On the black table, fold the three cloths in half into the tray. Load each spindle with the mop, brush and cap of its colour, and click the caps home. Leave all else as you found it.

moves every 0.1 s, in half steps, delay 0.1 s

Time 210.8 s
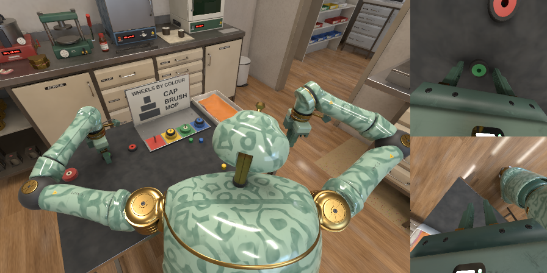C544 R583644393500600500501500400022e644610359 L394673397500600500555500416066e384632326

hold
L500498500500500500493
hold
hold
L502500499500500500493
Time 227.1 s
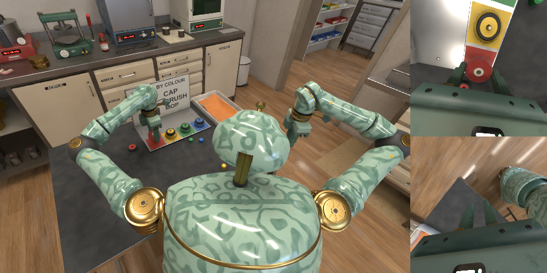C544 R583644393500600500501500400022e644610359 L444662418500600500555500416055e400627363

L500508500
L500510500
L501510497
L501508497
L500508500
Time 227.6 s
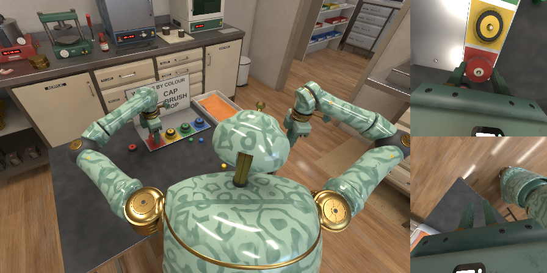C544 R583644393500600500501500400022e644610359 L444665418500600500555500416055e399629363

L500508500
L502508499
L501508497
L499510498
L500510500
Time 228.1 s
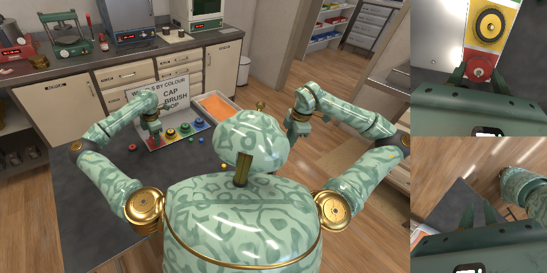C544 R583644393500600500501500400022e644610359 L444668418500600500555500416055e399631363

L502508499
L502508499
L500506500
hold
L501500497
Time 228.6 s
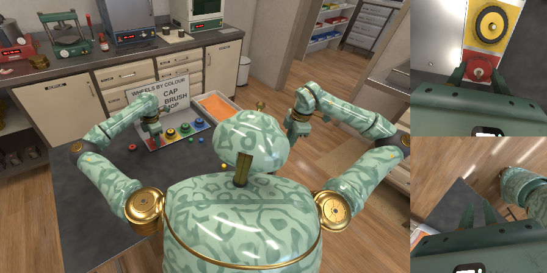C544 R583644393500600500501500400022e644610359 L444670418500600500555500416055e399632363

hold
hold
L500500500500500500511
hold
hold
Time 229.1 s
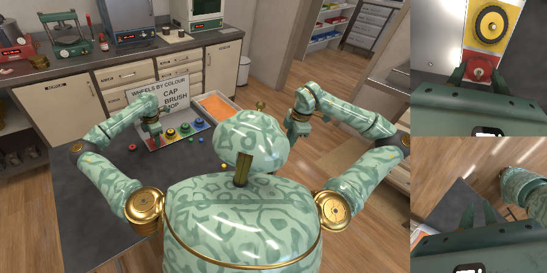C544 R583644393500600500501500400022e644610359 L444670418500600500555500416066e399632363

hold
L501492497
L501482497
L499470498
L500456500
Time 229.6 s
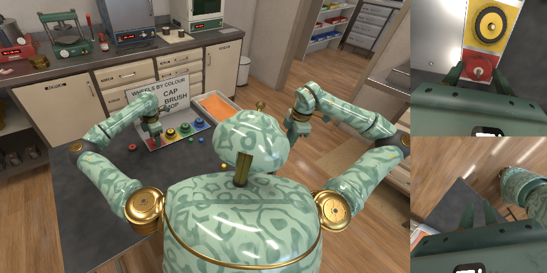C544 R583644393500600500501500400022e644610359 L444668418500600500555500416066e399630363

L485454496
L462462487
L443476480
L431494476
L430506475
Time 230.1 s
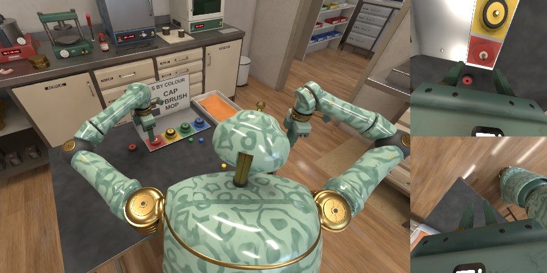C544 R583644393500600500501500400022e644610359 L434659415500600501555500416066e395626356

L430512475498500501500
L441522477
L461536485
L478542493
L493542497
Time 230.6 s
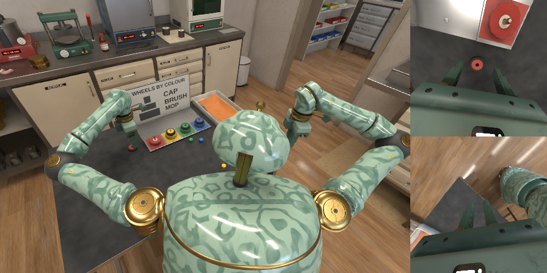C544 R583644393500600500501500400022e644610359 L419666410500600500555500416066e389631347

L499534498
L502524499
L502514499
hold
hold
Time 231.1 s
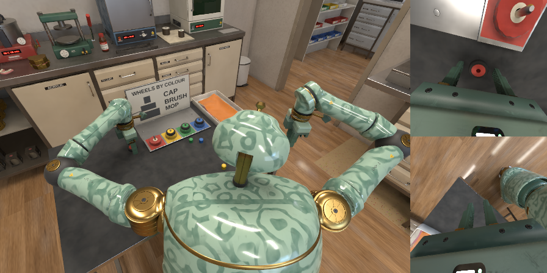C544 R583644393500600500501500400022e644610359 L419673410500600500555500416066e389633346

hold
L499498498500500500493
hold
hold
L500498500500500500493
hold
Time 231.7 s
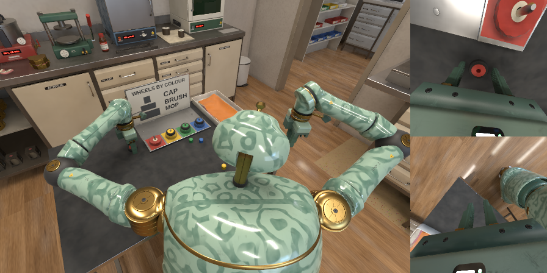C544 R583644393500600500501500400022e644610359 L419673410500600500555500416052e389633346

L502500499500500500493
hold
L499498498500500500493
L499498498
L500498500500500500493
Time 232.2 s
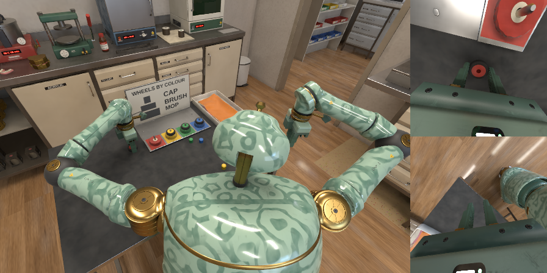C544 R583644393500600500501500400022e644610359 L419673410500600500555500416041e389633346

hold
hold
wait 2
L501490497
L501478497
L500464500
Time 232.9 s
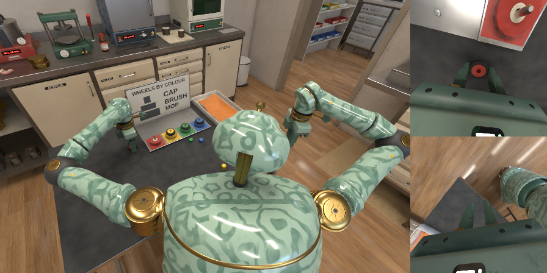C544 R583644393500600500501500400022e644610359 L419671410500600500555500416041e389632346

L503454501
L512444504
L524442508
L543458514
L558476519
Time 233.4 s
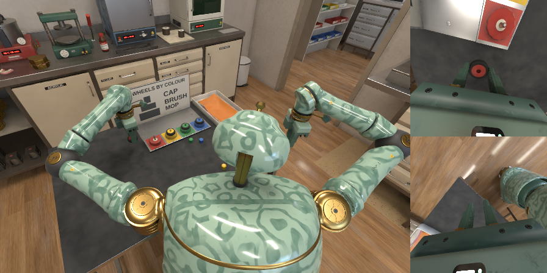C544 R583644393500600500501500400022e644610359 L424657412500600500555500416041e392626352

L567488520
L567494520502500499500
L560498517
L548500514
L533502509
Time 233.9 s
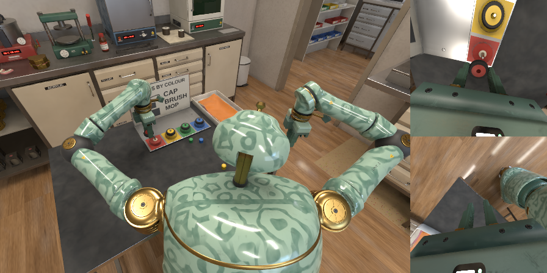C544 R583644393500600500501500400022e644610359 L441656417500600500555500416041e399623362

L521506505
L509508503
hold
L499502498
hold
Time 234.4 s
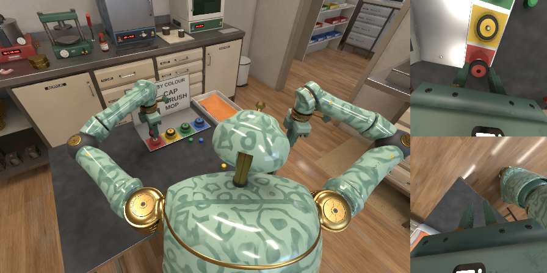C544 R583644393500600500501500400022e644610359 L444658418500600500555500416041e400624364

hold
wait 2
L501502497
L501504497
L500504500
L500506500
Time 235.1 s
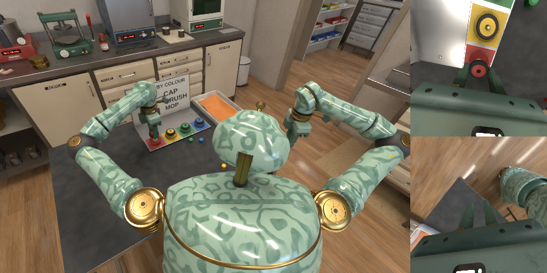C544 R583644393500600500501500400022e644610359 L444659418500600500555500416041e400624364

L499506498
L499506498
L502508499
L502510499
L499508498
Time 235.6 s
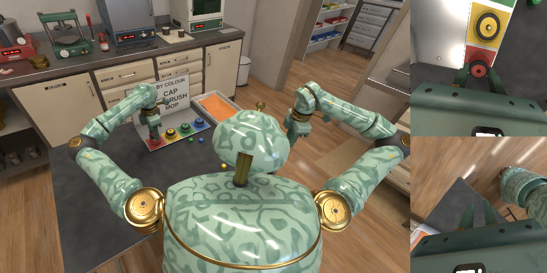C544 R583644393500600500501500400022e644610359 L444661418500600500555500416041e400626363

L499508498
L502510499
L502510499
L499508498
L499508498
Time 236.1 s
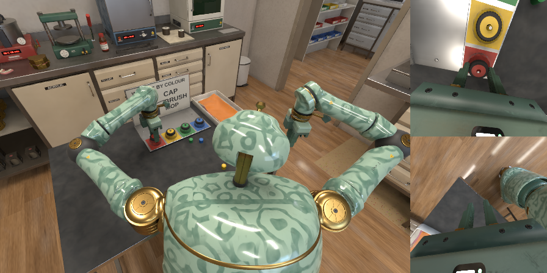C544 R583644393500600500501500400022e644610359 L444664418500600500555500416041e400628363

L502508499e501512502
L502506499
hold
L499500498
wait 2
L500500500500500500511
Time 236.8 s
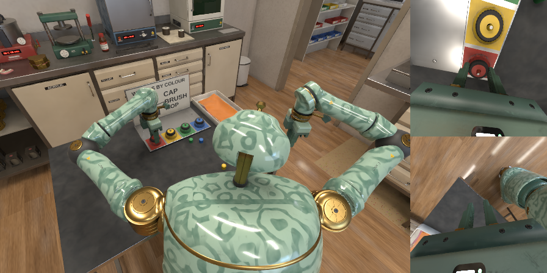C544 R583644393500600500501500400022e644610359 L444666418500600500555500416041e400629363

hold
hold
hold
L499492498
L499480498
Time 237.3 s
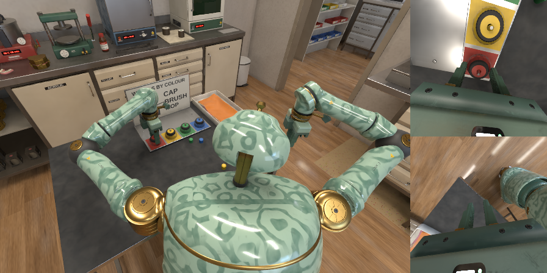C544 R583644393500600500501500400022e644610359 L444665418500600500555500416052e400629363

L507470500
L522464500
L540470502
L564486505
L579498507
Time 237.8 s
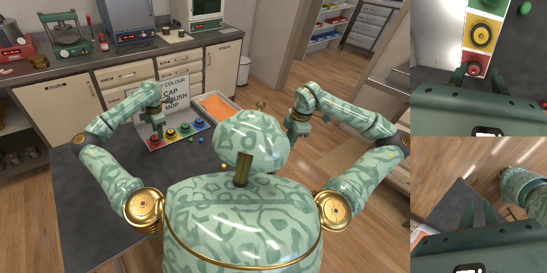C544 R583644393500600500501500400022e644610359 L452658419500600500555500416052e405624368

L582502507
L582502507
L582502507
L582504507e553500539
L581504506502500499500e553502536
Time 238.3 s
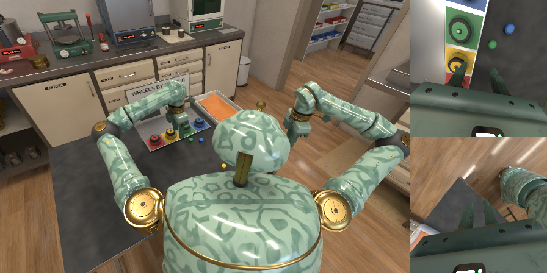C544 R583644393500600500501500400022e644610359 L475659421500600499555500416052e419621380

L581504506e560498535
L581502506e563498532
L571514505
L551532504
L528540503
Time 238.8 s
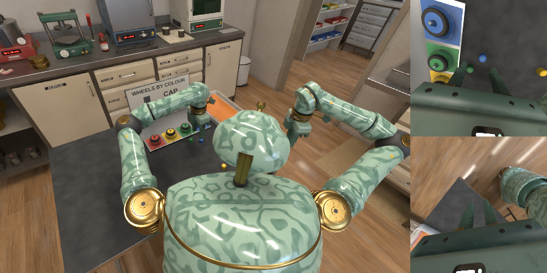C544 R583644393500600500501500400022e644610359 L495664423500600500555500416052e433623388

L512540499
L502536499
L499528498
L499516498
hold
